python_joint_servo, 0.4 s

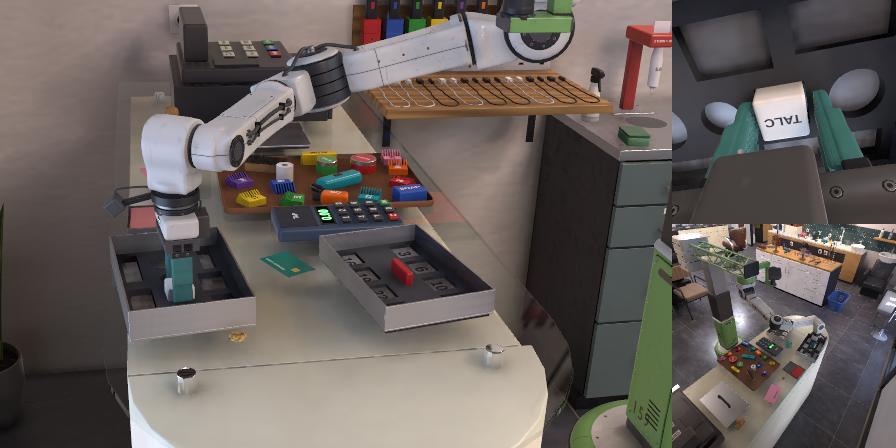R joints 14 74 -89 75 74 -87 -127, 932 188 1033, 0 0 -100, -13 99 0, 49. Torso joints 586. Base. Camera 951 1457 1660, -18 -90 -38, -98 19 3
arm.servo_j([0.245, 1.289, -1.547, 1.305, 1.296, -1.521, -2.212])
arm.gripper.move(0.049)
torso.move(0.586)
base.move(0.000, 0.000, 0.000)

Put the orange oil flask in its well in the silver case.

arm.servo_j([0.249, 1.295, -1.543, 1.313, 1.300, -1.529, -2.208])
arm.gripper.move(0.046)
